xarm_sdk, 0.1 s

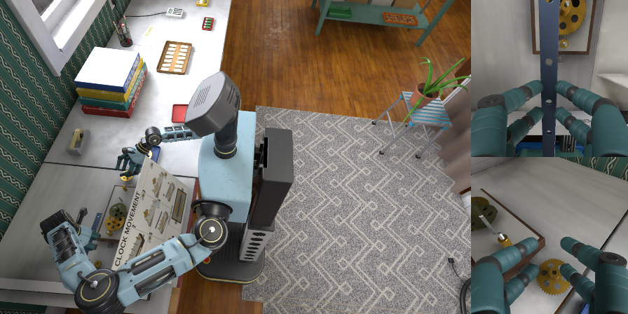R 544 -106 78, 59 56 -58, 69 -73 1, 25, tips 18 -21 131, 19 20 131, -19 20 131, -19 -21 131. L 545 232 146, 0 -1 -100, -100 -1 0, 12, tips 18 13 130, 19 -15 131, -19 -15 131, -19 13 130. Base. Camera 59 430 1166, -1 -53 -85, -99 -9 7
right.set_servo_cartesian([543.9, -106.1, 77.6, 179.4, -54.6, 44.0])
right.set_gripper_position(188)
right.move_thumb(18.4, -20.6, 131.0)
right.move_index(18.6, 20.3, 131.0)
right.move_middle(-18.6, 20.5, 130.9)
right.move_ring(-18.6, -20.9, 130.7)
left.set_servo_cartesian([544.9, 231.9, 146.4, -180.0, -0.4, -89.4])
left.set_gripper_position(91)
left.move_thumb(18.4, 13.3, 130.5)
left.move_index(18.6, -14.8, 130.5)
left.move_middle(-18.6, -14.6, 130.7)
left.move_ring(-18.6, 13.4, 130.5)
base.move(0.0, 0.0, 0.0)

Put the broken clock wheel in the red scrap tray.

right.set_servo_cartesian([536.3, -83.5, 106.7, 179.5, -53.6, 56.1])
right.set_gripper_position(185)
right.move_index(18.6, 20.3, 130.9)
right.move_middle(-18.6, 21.0, 131.2)
right.move_ring(-18.6, -21.0, 130.6)
left.set_servo_cartesian([545.2, 231.9, 146.9, -179.9, -0.3, -89.3])
left.set_gripper_position(3)
left.move_thumb(18.4, -1.5, 124.3)
left.move_index(19.6, 10.2, 116.5)
left.move_middle(-17.6, 11.2, 116.8)
left.move_ring(-17.6, -9.7, 118.5)
base.move(0.2, 0.0, 0.0)
